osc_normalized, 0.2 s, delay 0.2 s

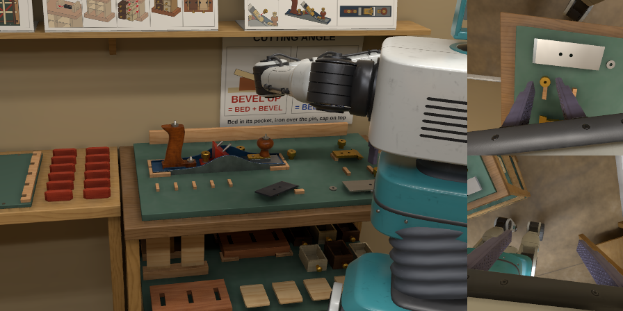R 269 -200 302, 0 0 -100, 0 -100 0, 128. L 407 127 76, -1 0 -100, -67 74 0, 42. Base. Camera -977 162 682, 88 23 -42, 27 -96 4

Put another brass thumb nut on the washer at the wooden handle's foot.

[0.000, 0.000, 0.000, 0.000, 0.000, 0.000, -1.00, 0.006, 0.004, -0.047, 0.000, 0.000, 0.000, 0.47, 0.000, 0.000, 0.000]
